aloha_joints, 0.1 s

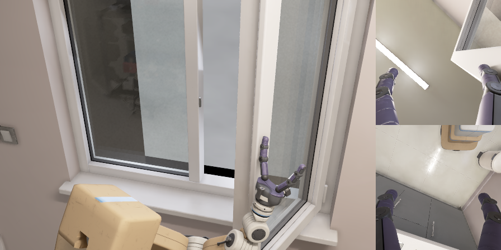R joints 145 32 -128 110 -71 40 69, 357 -281 1361, 0 0 -100, 0 100 0, 126, tips 0 -74 146, 0 74 147. L joints 53 -2 -31 93 35 19 -112, 491 173 1735, 28 9 96, -35 94 2, 126, tips 0 73 147, 0 -74 147. Torso joints 766. Camera 143 -685 2342, 10 86 -50, 99 -13 -3
[0.929, -0.043, -0.542, 1.618, 0.611, 0.328, -1.962, 1.00, 0.000, 0.073, 0.147, 0.000, -0.074, 0.147, 2.526, 0.559, -2.227, 1.915, -1.247, 0.704, 1.204, 1.00, 0.000, -0.074, 0.146, 0.000, 0.074, 0.147, 0.766]

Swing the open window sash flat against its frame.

[0.888, 0.025, -0.517, 1.751, 0.640, 0.288, -2.006, 1.00, 0.000, 0.076, 0.145, 0.000, -0.074, 0.147, 2.525, 0.560, -2.230, 1.913, -1.247, 0.703, 1.200, 1.00, 0.000, -0.074, 0.146, 0.000, 0.074, 0.147, 0.766]
